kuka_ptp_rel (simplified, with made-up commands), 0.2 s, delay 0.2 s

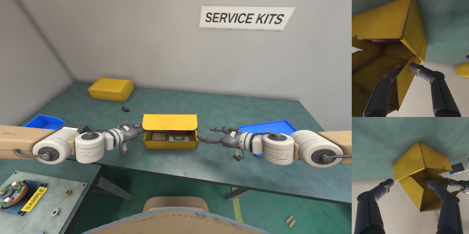R joints 87 59 -123 135 4 -33 2, 388 -134 908, 58 62 -53, -61 76 23, 74, tips 0 -45 146, 0 45 147. L joints 82 50 -117 133 6 -53 11, 429 134 907, 73 -44 -53, 37 90 -25, 0, tips 0 6 144, 0 -8 147. Torso joints 465. Base. Head 0 48. Camera 101 -1 1332, 67 0 -75, 0 -100 0

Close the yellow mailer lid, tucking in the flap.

R: PTP_REL {A1 7.32, A2 -0.27, A3 1.96, A4 -3.31, A5 -8.98, A6 10.45, A7 2.21}
R: GRIP(74.1)
